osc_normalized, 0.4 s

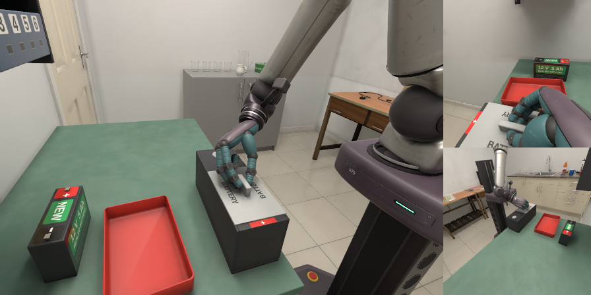R 409 -72 139, 1 67 -74, 100 0 1, 10, tips 15 33 124, 24 58 125, 7 57 127, -10 40 66, -21 39 60. Base. Camera 591 269 410, -32 -83 -46, -94 33 6

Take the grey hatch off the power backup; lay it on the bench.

[-0.003, 0.001, 0.028, 0.000, 0.000, 0.000, 1.00, 0.038, 0.229, -0.143, -0.022, -0.126, -0.062, -0.013, -0.117, -0.076, 0.001, 0.004, -0.031, 0.002, 0.000, -0.029, 0.000, 0.000, 0.000]
